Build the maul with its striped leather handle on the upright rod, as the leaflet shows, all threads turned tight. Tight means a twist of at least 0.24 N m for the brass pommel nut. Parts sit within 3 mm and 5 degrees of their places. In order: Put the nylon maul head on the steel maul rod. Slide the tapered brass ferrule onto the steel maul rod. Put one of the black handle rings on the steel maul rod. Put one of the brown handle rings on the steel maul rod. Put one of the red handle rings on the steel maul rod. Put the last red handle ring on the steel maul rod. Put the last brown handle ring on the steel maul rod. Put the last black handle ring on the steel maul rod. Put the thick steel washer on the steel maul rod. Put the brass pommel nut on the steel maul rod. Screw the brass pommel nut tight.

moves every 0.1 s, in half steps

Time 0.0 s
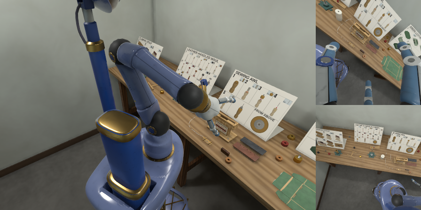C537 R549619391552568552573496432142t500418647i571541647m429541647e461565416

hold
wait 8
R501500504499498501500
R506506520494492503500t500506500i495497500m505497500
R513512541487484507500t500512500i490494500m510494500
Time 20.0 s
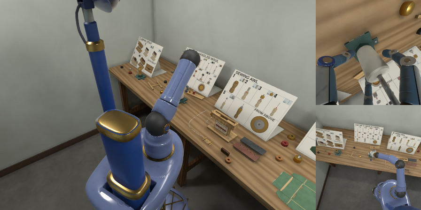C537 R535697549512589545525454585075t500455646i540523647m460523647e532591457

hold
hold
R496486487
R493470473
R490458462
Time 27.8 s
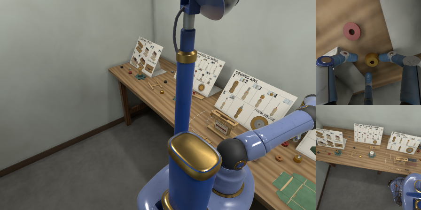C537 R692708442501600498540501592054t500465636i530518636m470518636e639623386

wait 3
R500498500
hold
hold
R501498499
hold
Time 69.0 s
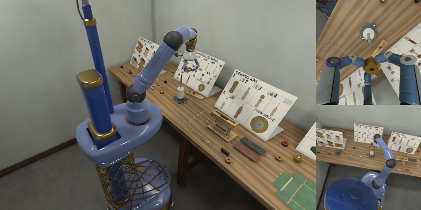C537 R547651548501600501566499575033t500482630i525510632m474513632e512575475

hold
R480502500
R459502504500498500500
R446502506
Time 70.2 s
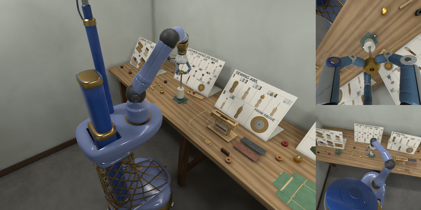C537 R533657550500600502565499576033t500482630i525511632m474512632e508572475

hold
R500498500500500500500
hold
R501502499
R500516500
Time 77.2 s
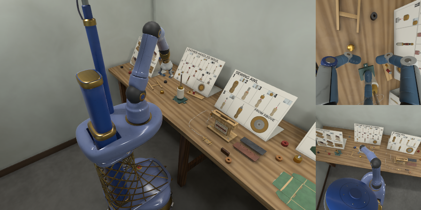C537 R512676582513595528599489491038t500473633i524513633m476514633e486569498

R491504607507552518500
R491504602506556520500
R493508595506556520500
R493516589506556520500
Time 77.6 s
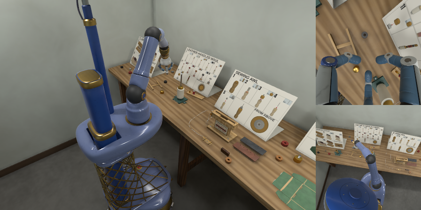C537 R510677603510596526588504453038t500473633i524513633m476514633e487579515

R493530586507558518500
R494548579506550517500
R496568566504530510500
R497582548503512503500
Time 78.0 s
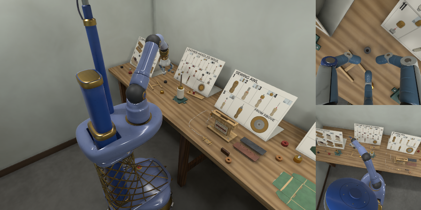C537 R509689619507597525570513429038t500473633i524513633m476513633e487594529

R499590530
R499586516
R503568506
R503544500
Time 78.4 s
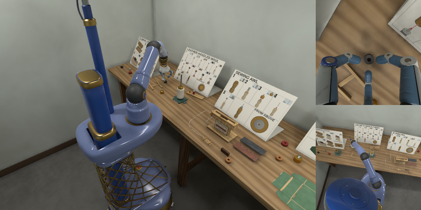C537 R508705622507596525569513429038t500473633i524513633m476513633e487605536

R501520499
hold
hold
hold
R501510499
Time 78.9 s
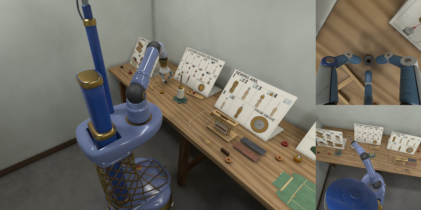C537 R509706622508596526570514429038t500473633i524513633m476513633e487606537

R503520497
R501526499
R501524499
R500520500
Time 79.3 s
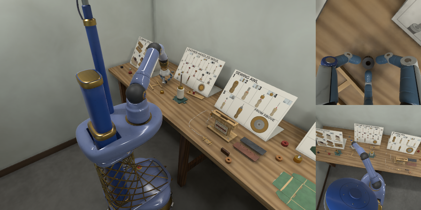C537 R509712621508596526570514429038t500473633i524513633m476513633e487609538

R500516500
R500510500
hold
hold
R500500500t500505500i496498500m504498501
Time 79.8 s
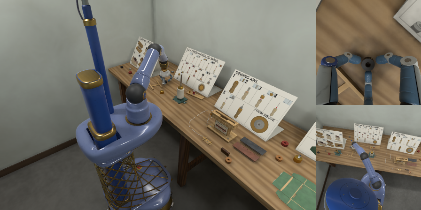C537 R509713621508596526570514429038t500473633i523513633m477513632e488610538

hold
Ri496498500
Rt500503500i496497500m504498500
Rt500503500i496497500m504497500
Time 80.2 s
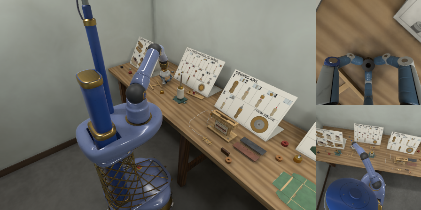C537 R509713622508596526570514429027t500478633i519511633m481511633e488610538

Rt500503500i498499500m505497500
Rt500500499i497499498m503498498
Rt500503497i493497495m506497495
Rt500505496i491495494m509495493
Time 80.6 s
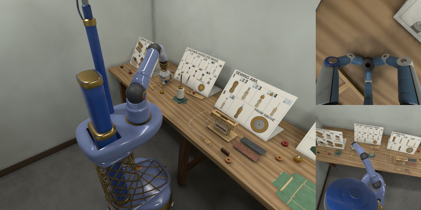C537 R509713621508596526570514429025t500478632i517510632m483510632e488610538

Rt500505497i494496496m506497496
R500492500t500504498
R500476500i495496497m505496496
R500456500
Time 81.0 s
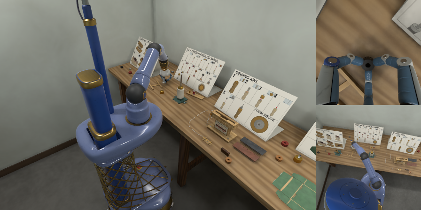C537 R509710622508596526570514429024t500479632i517510632m484510632e487609538

R500438500t500504498i495495497
R500422500
R500410500m505496497
R500406500t500505497i494495496
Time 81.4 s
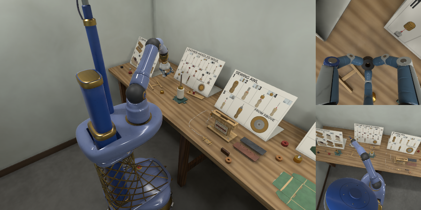C537 R509693622508596526570514429024t500478632i517510632m484509631e486601534

R500410500t500506497i493495496m506496497
R500422500i492494495m507496496
R500440500
R500462500
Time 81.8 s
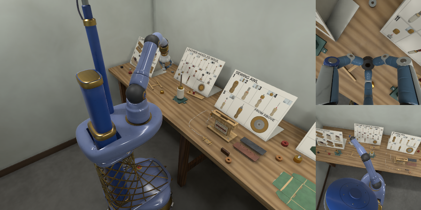C537 R509678621508596526569514429024t500479632i517510632m484509631e485594530

Rm507495496
R500496500
hold
hold
B500497500
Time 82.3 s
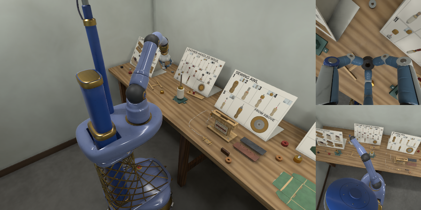C537 R509677621508596526569514429024t500479632i517510632m484509632e484594530

B502488500
B504476501
B506463501
B508452501
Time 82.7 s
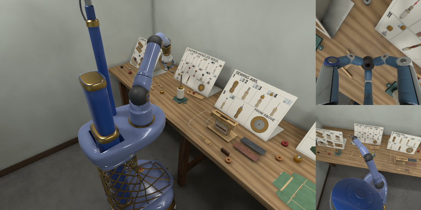C537 R515678615508596526570513429024t500479632i517510632m484509632e491594523

Ri493493495 B510444501
B510438502
B510436502
B510436502
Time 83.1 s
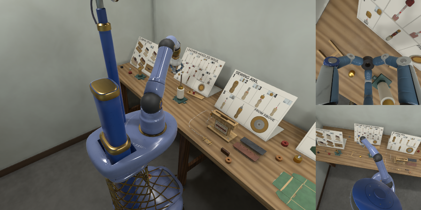C537 R532677597507596526570514430024t500479632i518509632m484509632e508594505

B510440501
B509447501
B508456501
B506467501
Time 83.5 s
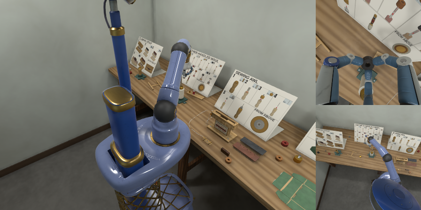C537 R548677581507596526570514430024t500479632i518509632m484509632e524594489

B503480500
hold
hold
Rm505495496
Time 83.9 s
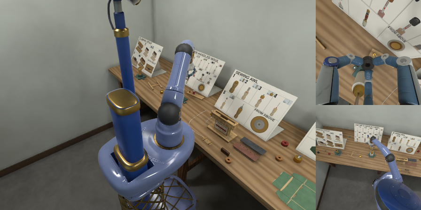C537 R551678577507596526570514430024t500478632i518509632m484509632e528594486

hold
hold
hold
R504480501
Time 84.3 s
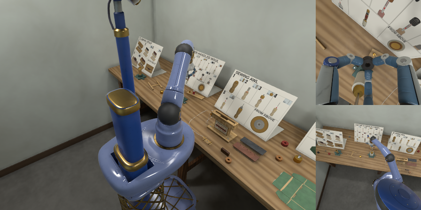C537 R551678577507596526570514430024t500478632i517509632m484509632e528594486

R508456503497500500500
R510430504493498501500
R510414501492496503500
R501404487489496503500
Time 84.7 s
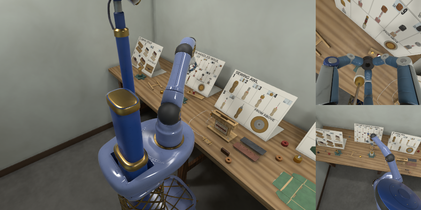C537 R553664578506597523571512431024t500478632i517509632m484509632e528594486

R487408467486496503500
R467432445486498503500
R451460425486498503500
R443480412486498503500
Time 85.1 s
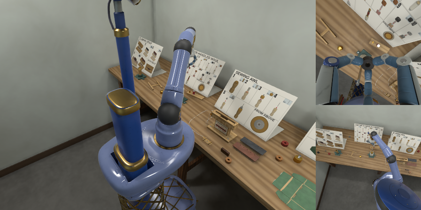C537 R547650567504599514572507431024t500478632i517509632m484509632e525585480

R445490408487496504500t500507496i493493494
R451498411489496503500
R455500418489498503500
R465502436
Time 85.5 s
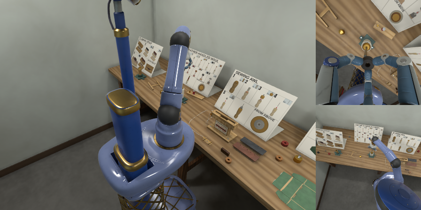C537 R536649549502600507574503432024t500478632i517509632m484509632e519573466

R477502458494500503500
R489502477
hold
hold
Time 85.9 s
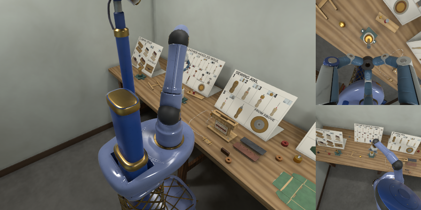C537 R533649543501600505574503432024t500478632i517509632m484509632e518570462

hold
hold
Rm504495497
R501500499
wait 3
R506500514
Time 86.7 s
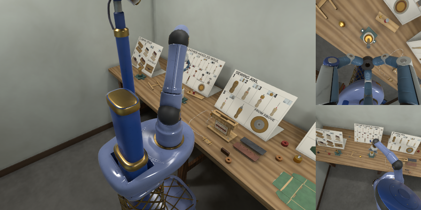C537 R533649543501600505574503432024t500478632i517509632m484509632e518570462

R510502530
R511506537497500500500
R508506534
R504510521
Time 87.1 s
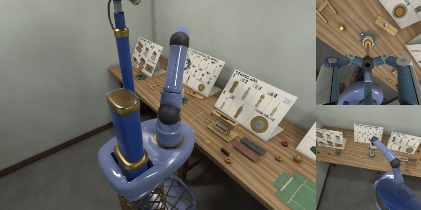C537 R535650550501600503574501432024t500478632i517509632m484508632e520575469

R503512508
R501514501
R500516500
R499516499
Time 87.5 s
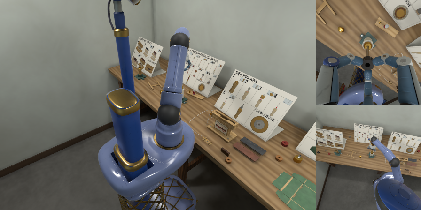C537 R536653551501600503574502432024t500478632i517509632m484508632e520576471

R499514499
hold
R500502500
hold
hold
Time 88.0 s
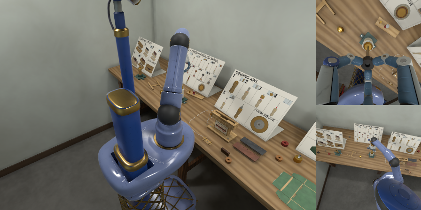C537 R536655551501600504574502432024t500478632i517509632m484508632e520576471

R500516500t500505498i495494496m502496498
R500532500504500499500t500504498i496495497m500496499
R500536500514500497500t500503498i496496497m500497499
R500532497524500496500i497497498m500498500
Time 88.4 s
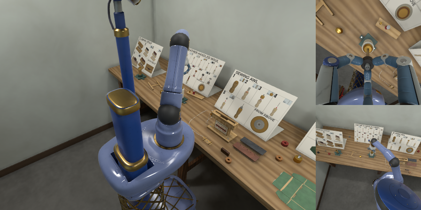C537 R536661551502600508574504433024t500478632i517509632m483508632e520575470

R500530497531500494500t500503499m500499500
R500530497534500492500i498497499
R500530497534500492500m501500500
R500530497535500493500i499498499
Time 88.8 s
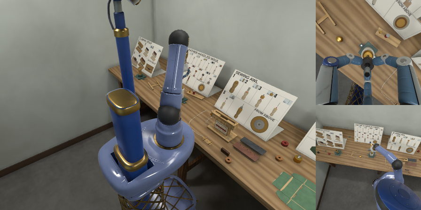C537 R536667552507595530574515435026t500477632i517509632m482508632e518570462

R501536499533500493500
R501542499528500494500t500503499m502499499
R500546500517500497500
R501550499
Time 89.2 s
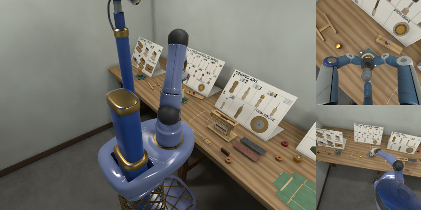C537 R536675552510587548575525439026t500477633i519509632m482509631e517569460

R501544499501500499500m500499500
R500530500t500503498
R501516499
R501508499
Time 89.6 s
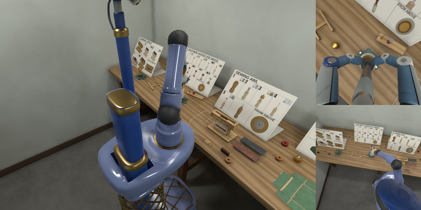C537 R536681552511587549575525439026t500477632i519509632m482509631e517571464

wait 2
Rt500502499i499499499
R500500500t500499500i499500500m501500500
R500496500i501500500m499501500
Rt500498500i502501500m498501500
